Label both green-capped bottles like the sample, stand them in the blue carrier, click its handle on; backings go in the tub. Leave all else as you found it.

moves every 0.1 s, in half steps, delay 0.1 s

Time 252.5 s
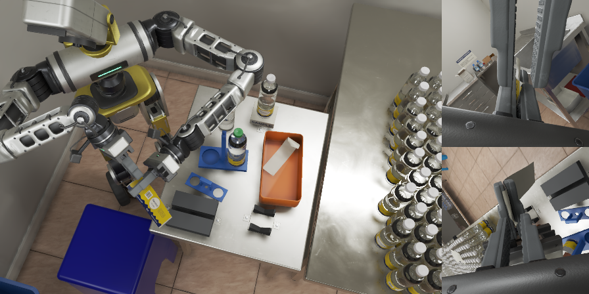C565 R450755350547577457443564551014e357736357 L445759339433500426452577543002e524761438

hold
hold
hold
hold
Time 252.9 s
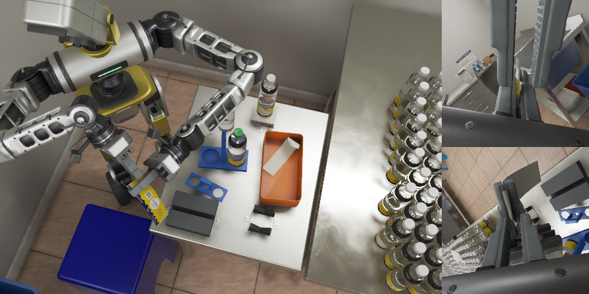C565 R450755350547577457443564551014e357736357 L445759339433500426452577543002e524761438

hold
hold
hold
hold
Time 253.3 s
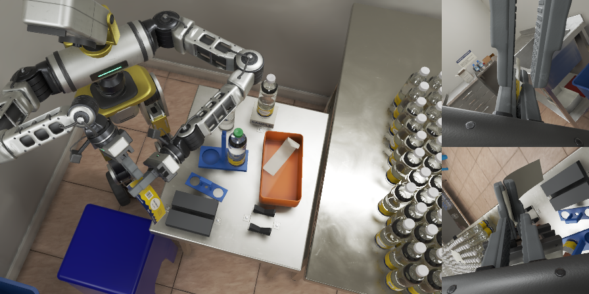C565 R450755350547577457443564551014e357736357 L445759339433500426452577543002e524761438

hold
hold
hold
hold
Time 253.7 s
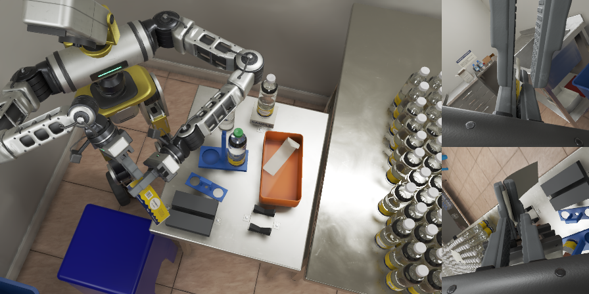C565 R450755350547577457443564551014e357736357 L445759339433500426452577543002e524761438

hold
hold
hold
hold
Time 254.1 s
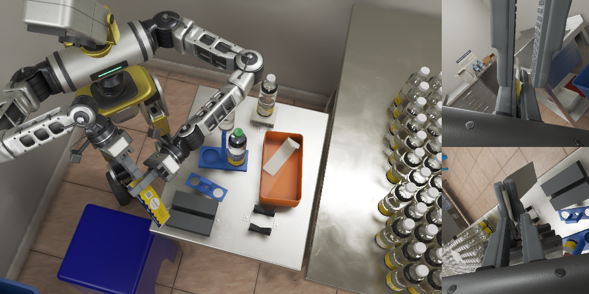C565 R450755350547577457443564551014e357736357 L445759339433500426452577543002e524761438

hold
hold
hold
hold
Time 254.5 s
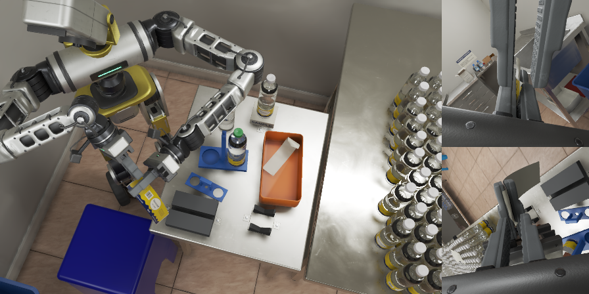C565 R450755350547577457443564551014e357736357 L445759339433500426452577543002e524761438

hold
hold
hold
hold
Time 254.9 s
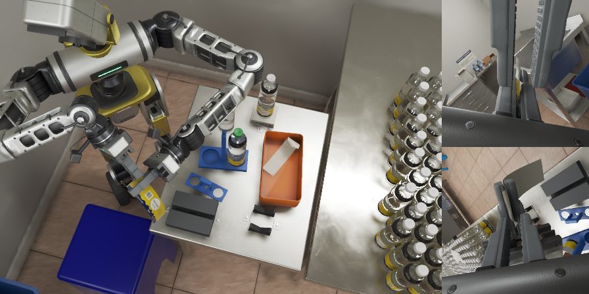C565 R450755350547577457443564551014e357736357 L445759339433500426452577543002e524761438

hold
hold
hold
hold
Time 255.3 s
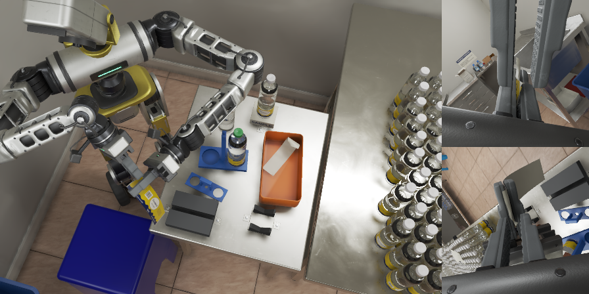C565 R450755350547577457443564551014e357736357 L445759339433500426452577543002e524761438

hold
hold
R498498500500500500504
R498498502
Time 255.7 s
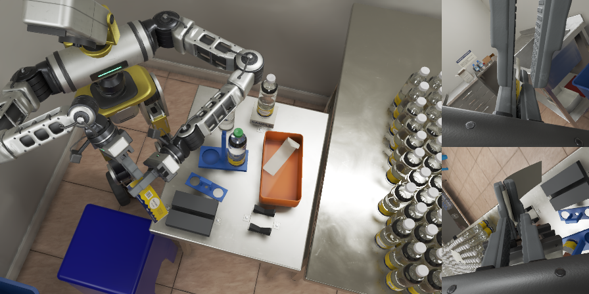C565 R450755350547577457443564551014e357736357 L445759339433500426452577543002e524761438

R496496503500500498500
R494494501497500496500
R491496493493500493500
R488498488490500489500
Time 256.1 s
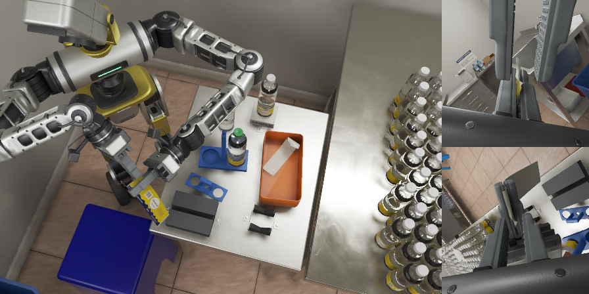C565 R449754350549575456444566550018e356736357 L445759339433500426452577543002e524761438

R485500484488500488500
R485500484488500486500
R492504487490500489500
R498506490495500495500
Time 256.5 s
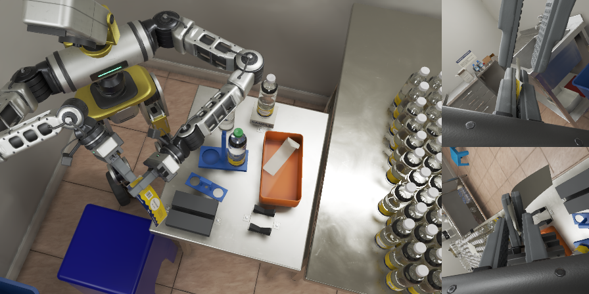C565 R446755346556566449451576544018e348740357 L445759339433500426453577543002e524761438

R505508491
R507510491500500498500
R507510493
R505506495
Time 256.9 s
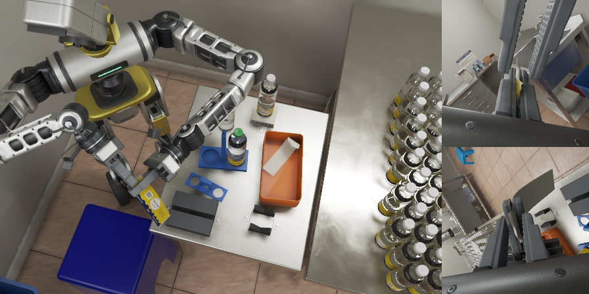C565 R447757344557564449452577543018e348741356 L445759339433500426452577543002e524761438

R504502497
hold
hold
hold
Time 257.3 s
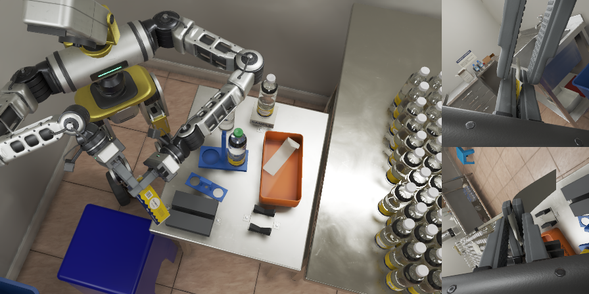C565 R447757344557564449452577543018e348741356 L445759339433500426452577543002e524761438

hold
R500500502500500500495
R498500502500500500492
R498498502
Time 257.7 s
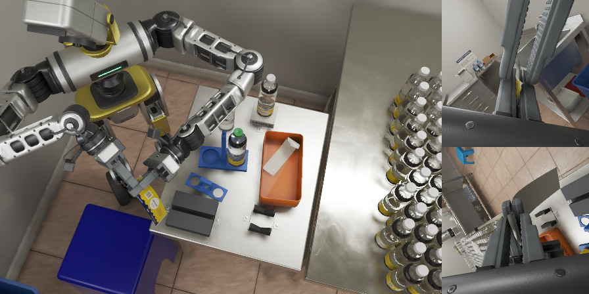C565 R447757344557564449452577543010e348741356 L445759339433500426453577543002e524761438

hold
R498498500
R498498500
R498498502
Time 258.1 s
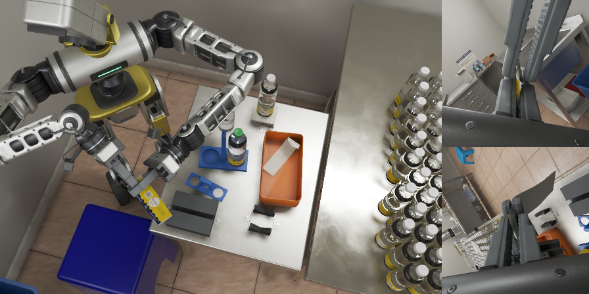C565 R447756344557564449452577543010e348741356 L445759339433500426452577543002e524761438

R498498502500500500503
hold
R498498500500500500494
R500498500500500500487
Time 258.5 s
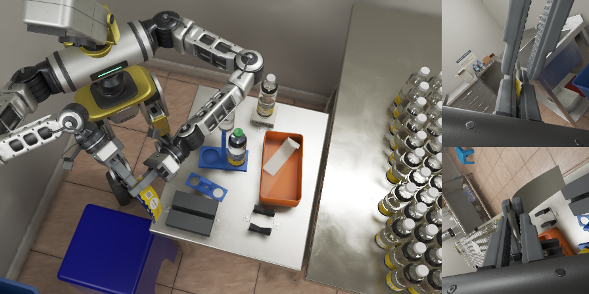C565 R446756345557564449452577543004e348741356 L445759339433500426453577543002e524761438

R500500500
hold
hold
hold
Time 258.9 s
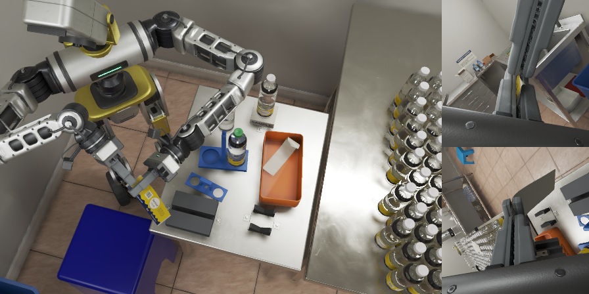C565 R446756345557564449452576543002e348741356 L445759339433500426452577543002e524761438

hold
hold
hold
L500500500500500500510
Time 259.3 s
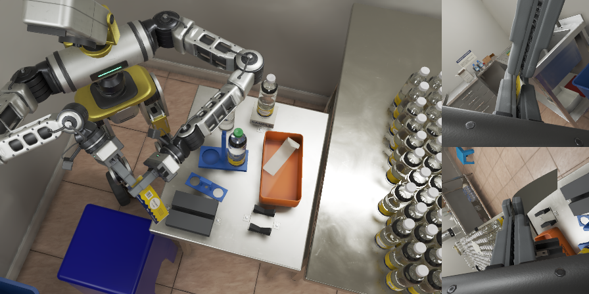C565 R446756345557564449452576543002e348741356 L445759339433500426452577543002e524761438

L500500500500500500507
hold
hold
hold
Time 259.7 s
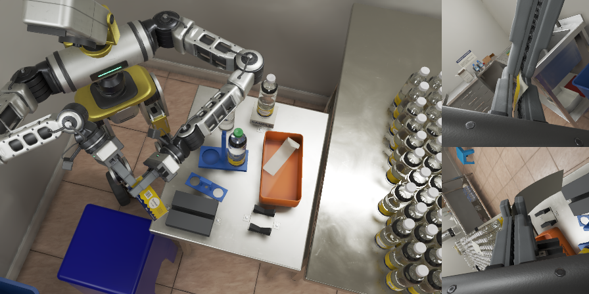C565 R446756345557564449452577543002e348741356 L445759339433500426452577543007e524761438

hold
L502502500
L504504497
L505506495
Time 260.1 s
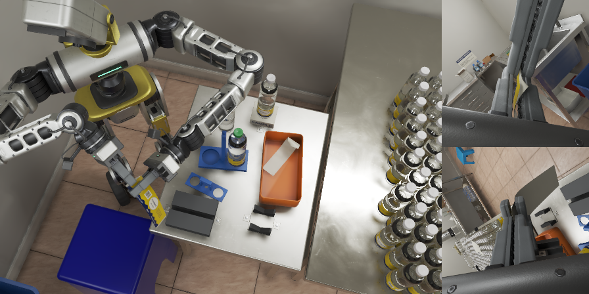C565 R446756345557564449452576543002e348741356 L445759338433500426452577543007e524761438

hold
L502502498
L502502500500500500493
hold
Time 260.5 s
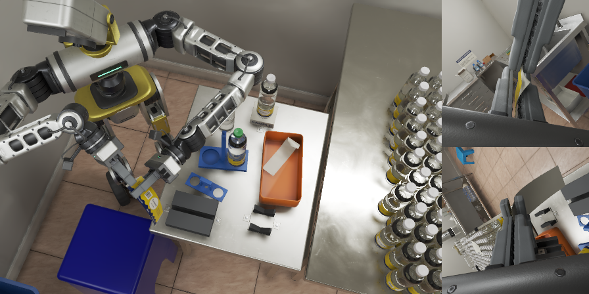C565 R446756345557564449452576543002e348741356 L446759338433500426452577543006e524762438

hold
hold
hold
hold
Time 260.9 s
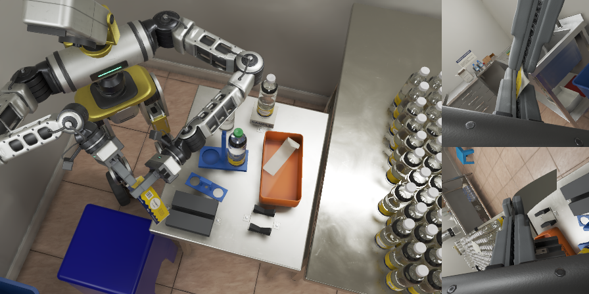C565 R446756345557564449452576543002e348741356 L446759338433500426452577543002e524762438

hold
hold
R500500500500500500510
R500500500500500500506
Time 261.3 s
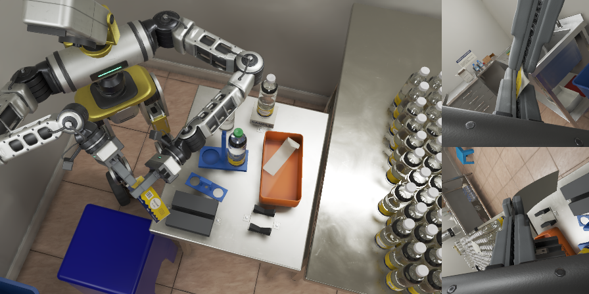C565 R447756345557564449452576543002e348741356 L446759338433500426452577543002e524762438

hold
R498498502e497490505
Re497490505
R499498504
